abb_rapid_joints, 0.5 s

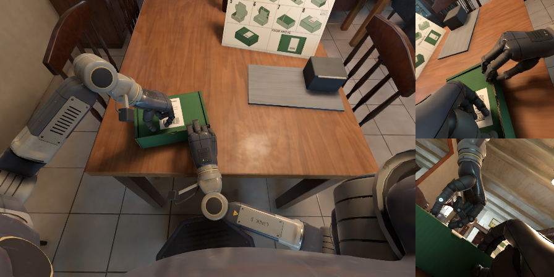R joints -69 -17 9 102 -99 -59 100, 419 -16 821, 87 5 -50, 50 3 87, 21, tips 15 29 124, 24 65 125, 6 65 125, -10 40 66, -21 39 60. L joints 39 59 -72 97 74 -83 -22, 444 79 843, -9 11 -99, -30 94 13, 16, tips 15 -22 125, 16 -63 124, 6 -44 74, -10 -40 66, -21 -39 60. Torso joints 494. Base. Head -9 60. Camera 96 -9 1338, 49 -8 -87, -16 -99 0
T_ROB_R: MoveAbsJ [-69.5,-17.0,8.5,101.6,-99.2,-59.0,100.3], vmax, fine, tool0;
T_ROB_R: g_MoveTo 20.7;
T_ROB_R: Set_thumb [15.1,28.9,124.5];
T_ROB_R: Set_index [23.8,64.7,124.8];
T_ROB_R: Set_middle [6.0,64.7,125.1];
T_ROB_R: Set_ring [-9.8,40.1,65.9];
T_ROB_R: Set_little [-21.5,38.7,59.6];
T_ROB_L: MoveAbsJ [39.3,58.9,-71.9,97.1,73.7,-82.9,-22.1], vmax, fine, tool0;
T_ROB_L: g_MoveTo 16.3;
T_ROB_L: Set_thumb [14.8,-21.8,124.8];
T_ROB_L: Set_index [16.4,-62.5,124.0];
T_ROB_L: Set_middle [6.4,-43.8,74.4];
T_ROB_L: Set_ring [-9.9,-40.3,66.3];
T_ROB_L: Set_little [-21.4,-39.1,59.6];
Set_torso [494.0];
Set_base [0.0,0.0,0.0];
Set_head [-9.2,60.3];

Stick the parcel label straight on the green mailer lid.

T_ROB_R: MoveAbsJ [-69.4,-16.9,8.6,101.6,-98.7,-58.7,100.0], vmax, fine, tool0;
T_ROB_R: g_MoveTo 18.3;
T_ROB_R: Set_thumb [15.2,28.7,124.4];
T_ROB_R: Set_index [23.8,63.6,124.9];
T_ROB_R: Set_middle [6.9,61.7,124.2];
T_ROB_R: Set_ring [-9.9,40.4,65.6];
T_ROB_R: Set_little [-20.9,38.8,59.0];
T_ROB_L: MoveAbsJ [32.9,60.8,-72.0,92.3,73.1,-80.5,-20.0], vmax, fine, tool0;
T_ROB_L: g_MoveTo 28.7;
T_ROB_L: Set_thumb [14.8,-21.7,124.8];
T_ROB_L: Set_index [13.4,-87.5,125.8];
T_ROB_L: Set_middle [6.4,-43.8,74.5];
T_ROB_L: Set_little [-20.7,-39.1,59.2];
Set_torso [492.9];
